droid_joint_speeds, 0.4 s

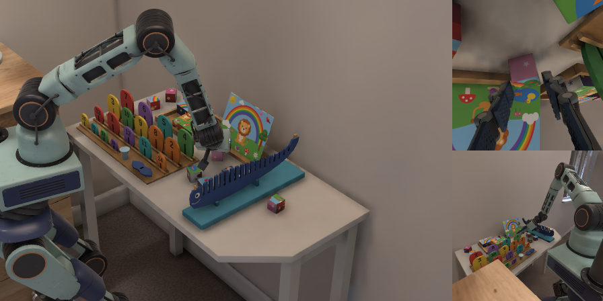R joints 27 52 11 111 84 39 25, 562 47 49, 40 63 -66, -84 54 0, 44. Torso joints 336. Base. Camera -292 -1671 1312, 38 74 -55, 89 -45 1

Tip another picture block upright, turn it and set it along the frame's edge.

[-0.20, -0.06, -0.18, -0.20, -0.53, 0.11, 0.44, 0.68, 0.000, 0.000, 0.000, 0.000]
